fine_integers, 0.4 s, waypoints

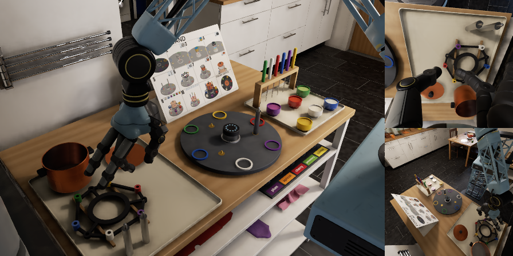R 614 235 160, 0 5 -100, 9 99 5, 32, tips 0 -29 176, 30 124 157, 0 26 178, -30 125 157. Camera 71 637 727, 55 -61 -57, -74 -67 0
61435,23459,15983,-1390,-31366,-835,3181,0,-2888,17568,3034,12446,15709,0,2623,17759,-3034,12460,15690

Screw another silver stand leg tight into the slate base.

56739,29535,18289,4866,-30993,-783,3202,0,-2921,17588,3034,12450,15704,0,2734,17760,-3034,12383,15771
